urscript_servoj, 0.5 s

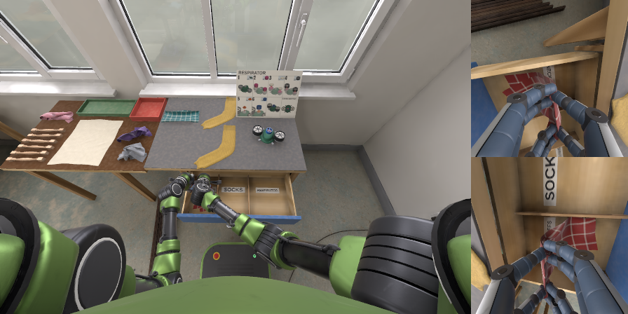R joints -54 13 71 -49 -54 -112, 474 159 740, 24 2 -97, -97 -9 -24, 0, tips 0 -12 144, 12 0 145, -12 1 145. L joints 11 -14 101 32 -40 139, 477 246 740, 23 -6 -97, 94 -23 24, 0, tips 0 11 143, 12 2 145, -12 -1 145. Torso joints 628. Base. Head 0 57. Camera 102 1 1620, 54 0 -84, 0 -100 0
servoj([-0.9371, 0.2268, 1.2401, -0.8524, -0.9380, -1.9591]) # right
rq_move(255) # right
set_thumb([0.000, -0.012, 0.144]) # right
set_index([0.012, 0.000, 0.145]) # right
set_middle([-0.012, 0.001, 0.145]) # right
servoj([0.1943, -0.2526, 1.7664, 0.5590, -0.6985, 2.4315]) # left
rq_move(255) # left
set_thumb([0.000, 0.011, 0.143]) # left
set_index([0.012, 0.002, 0.145]) # left
set_middle([-0.012, -0.001, 0.145]) # left
set_torso([0.628])
set_base([0.000, 0.000, 0.0000])
set_head([0.0017, 0.9992])

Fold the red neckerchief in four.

servoj([-0.9110, 0.2734, 1.0691, -1.0526, -0.8141, -1.7687]) # right
set_thumb([0.000, 0.006, 0.135]) # right
set_index([0.012, -0.014, 0.139]) # right
set_middle([-0.012, -0.012, 0.139]) # right
servoj([0.1981, -0.2005, 1.6149, 0.7718, -0.5503, 2.2159]) # left
rq_move(254) # left
set_thumb([0.000, -0.005, 0.135]) # left
set_index([0.012, 0.015, 0.138]) # left
set_middle([-0.012, 0.011, 0.138]) # left
set_base([0.000, 0.000, -0.0001])
